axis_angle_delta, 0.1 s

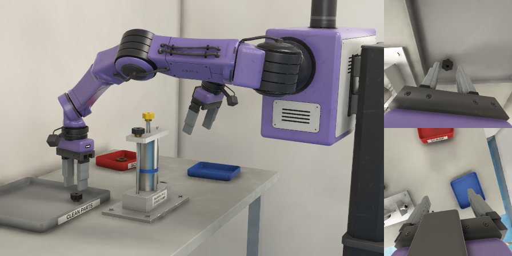R 467 -174 983, 35 -3 -94, -10 -100 0, 94. L 625 203 872, 0 0 -100, 99 -16 0, 42. Base. Camera -411 1482 1348, 47 -86 -19, -88 -48 3

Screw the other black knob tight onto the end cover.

right position: 0.0 0.0 0.0
left position: -0.1 0.0 -0.3; rotation: 0.01 -0.02 -1.00 1.4
base: 0.0 0.0 0.0
